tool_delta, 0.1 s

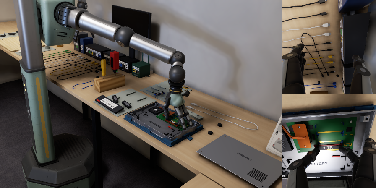R 172 709 1242, -2 100 0, 67 1 -74, 52, tips 0 -35 145, 23 95 136, 0 34 146, -23 93 137. L -430 567 2256, 0 100 1, 87 0 50, 126, tips 0 76 145, 23 -74 147, 0 -74 147, -23 -74 147. Base. Camera 1532, 1 42 91, 100 -2 0

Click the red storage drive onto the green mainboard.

R500500500500500500509t500494500i500506495m500504500r500510493 L500500500500500500500 B500500500
